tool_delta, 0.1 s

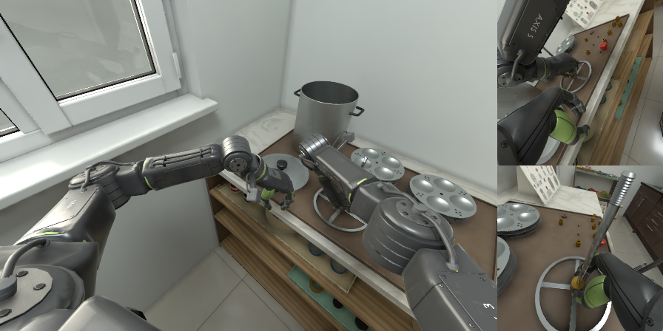R 299 529 407, 31 91 27, 49 9 -87, 21, tips 14 31 124, 23 67 125, 6 67 125, -10 42 56, -22 41 51. L 78 491 360, 0 100 0, -98 0 -20, 24, tips 15 -27 124, 24 -66 125, 6 -66 125, -10 -40 66, -21 -39 60. Base. Camera 1438, 0 68 73, 100 0 0

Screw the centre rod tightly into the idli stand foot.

R501500500500500500486t501500500i500499500m500499500r500499500l501500500 L500500500500500500501t500500500i500500500m501500500r500500500l500500500 B500500500
